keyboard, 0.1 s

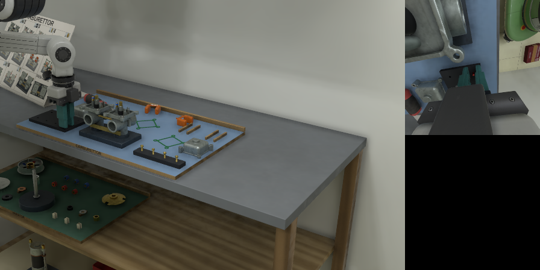R -405 668 1636, 0 100 0, -54 0 -84, 17. Base. Camera 705, 1 39 92, 100 -2 0

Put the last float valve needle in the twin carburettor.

> x17
